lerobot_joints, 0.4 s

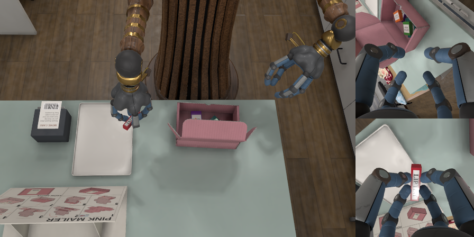R joints 4 -3 1 101 -2 -88 -20, 562 -291 960, 17 -6 -98, 95 27 15, 23, tips 0 -21 177, 23 3 177, 3 22 177, -20 -2 177. L joints -24 -22 37 112 55 -79 -27, 480 231 1035, 37 -60 -71, -86 6 -50, 60, tips 0 40 179, 40 0 179, 0 -40 179, -40 0 179. Torso joints 692. Base. Camera 1035 -171 2040, -40 4 -92, 2 100 4
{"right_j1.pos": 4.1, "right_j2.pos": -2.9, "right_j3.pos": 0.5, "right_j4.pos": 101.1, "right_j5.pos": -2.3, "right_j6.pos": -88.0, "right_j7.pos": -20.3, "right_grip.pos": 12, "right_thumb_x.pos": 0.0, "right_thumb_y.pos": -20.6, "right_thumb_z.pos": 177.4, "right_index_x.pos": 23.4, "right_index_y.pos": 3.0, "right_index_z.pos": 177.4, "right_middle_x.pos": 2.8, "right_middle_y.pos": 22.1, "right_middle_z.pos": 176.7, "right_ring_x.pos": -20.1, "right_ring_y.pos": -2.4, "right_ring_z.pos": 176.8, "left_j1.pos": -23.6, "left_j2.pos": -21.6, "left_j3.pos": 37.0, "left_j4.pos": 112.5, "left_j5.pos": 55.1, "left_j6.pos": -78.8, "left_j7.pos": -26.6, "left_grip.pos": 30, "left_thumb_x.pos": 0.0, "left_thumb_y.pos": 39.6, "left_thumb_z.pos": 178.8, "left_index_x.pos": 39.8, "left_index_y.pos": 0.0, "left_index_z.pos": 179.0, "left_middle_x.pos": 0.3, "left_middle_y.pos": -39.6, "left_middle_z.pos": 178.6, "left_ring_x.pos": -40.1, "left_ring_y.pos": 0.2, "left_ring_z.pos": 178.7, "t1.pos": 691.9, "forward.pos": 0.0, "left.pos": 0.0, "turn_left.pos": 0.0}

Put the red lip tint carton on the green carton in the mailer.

{"right_j1.pos": -1.9, "right_j2.pos": -11.8, "right_j3.pos": -4.5, "right_j4.pos": 110.6, "right_j5.pos": -3.2, "right_j6.pos": -86.1, "right_j7.pos": -32.0, "right_grip.pos": 4, "right_thumb_x.pos": 2.0, "right_thumb_y.pos": -11.6, "right_thumb_z.pos": 172.4, "right_index_x.pos": 8.4, "right_index_y.pos": -8.7, "right_index_z.pos": 169.3, "right_middle_x.pos": -9.3, "right_middle_y.pos": 10.1, "right_middle_z.pos": 169.7, "right_ring_x.pos": -9.9, "right_ring_y.pos": 8.6, "right_ring_z.pos": 171.7, "left_j1.pos": -23.6, "left_j2.pos": -21.4, "left_j3.pos": 37.0, "left_j4.pos": 112.4, "left_j5.pos": 54.9, "left_j6.pos": -78.9, "left_j7.pos": -26.5, "left_grip.pos": 31, "left_thumb_x.pos": 0.0, "left_thumb_y.pos": 40.1, "left_thumb_z.pos": 179.2, "left_index_x.pos": 40.3, "left_index_y.pos": 0.1, "left_index_z.pos": 178.7, "left_middle_x.pos": -0.4, "left_middle_y.pos": -39.2, "left_middle_z.pos": 179.1, "left_ring_x.pos": -40.0, "left_ring_y.pos": 0.0, "left_ring_z.pos": 179.5, "t1.pos": 691.9, "forward.pos": -0.1, "left.pos": 0.1, "turn_left.pos": 0.0}
